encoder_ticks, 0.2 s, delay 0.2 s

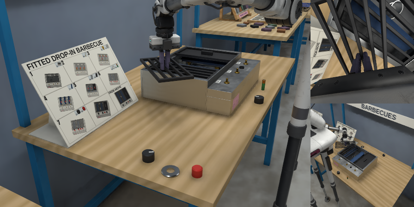R joints -79 106 99 122 81 74 4, 630 136 168, 0 1 -100, -70 -71 -1, 9. Torso joints 670. Base. Camera 84 1170 543, 45 -79 -42, -87 -49 -2
1153,3259,3176,3435,2969,2888,2093,9,670,0,0,2048

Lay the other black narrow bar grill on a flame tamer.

1283,3290,3172,3511,2962,2862,1681,0,670,0,0,2048
